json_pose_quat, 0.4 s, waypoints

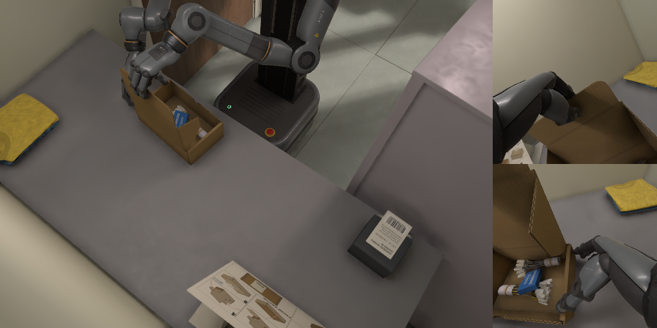R 565 -98 71, 1 70 -72, 90 -32 -30, 96, tips 17 -14 121, 29 103 125, 6 107 125, -18 107 121. L 647 1 268, 43 -11 -90, -89 12 -44, 0, tips 16 -38 123, 24 -53 124, 6 -52 125, -13 -53 121. Base. Camera 1022 601 1146, -37 -26 -89, -59 81 1
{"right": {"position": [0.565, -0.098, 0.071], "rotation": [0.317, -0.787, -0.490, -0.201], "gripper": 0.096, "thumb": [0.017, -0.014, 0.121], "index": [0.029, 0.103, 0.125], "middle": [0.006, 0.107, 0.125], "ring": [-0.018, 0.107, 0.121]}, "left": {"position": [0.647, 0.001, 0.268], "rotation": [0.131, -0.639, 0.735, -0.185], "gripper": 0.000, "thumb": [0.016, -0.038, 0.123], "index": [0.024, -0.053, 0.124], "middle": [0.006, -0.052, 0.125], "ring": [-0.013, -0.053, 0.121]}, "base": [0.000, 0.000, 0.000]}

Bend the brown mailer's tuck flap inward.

{"right": {"position": [0.565, -0.099, 0.061], "rotation": [0.305, -0.788, -0.494, -0.205], "gripper": 0.088, "thumb": [0.008, -0.006, 0.122], "index": [0.030, 0.107, 0.123]}, "left": {"position": [0.645, 0.002, 0.266], "rotation": [0.212, -0.612, 0.710, -0.275], "thumb": [0.021, -0.070, 0.107], "index": [0.023, -0.037, 0.117], "middle": [0.006, -0.040, 0.118], "ring": [-0.013, -0.049, 0.119]}}
